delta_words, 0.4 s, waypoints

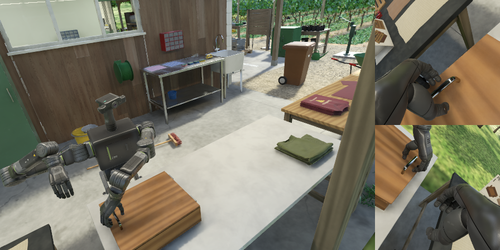R -633 729 797, 0 100 0, 59 0 -81, 45, tips 15 17 124, 21 77 125, 4 77 125, -13 77 122, -27 79 109. L -411 840 721, 16 98 12, 87 -20 45, 45, tips 15 -16 124, 21 -77 125, 4 -77 125, -12 -76 122, -28 -78 109. Base. Camera 982, -4 47 88, 100 9 0

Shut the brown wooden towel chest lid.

R right 0 tipaway 0 close 1t500500500i500500500m500500499l500500500 L right 1 up 28 away 2 tipnear 2 ccw 1 tipleft 2 open 1t500500500i500500500m500500500r500498500l500499500 B500500500
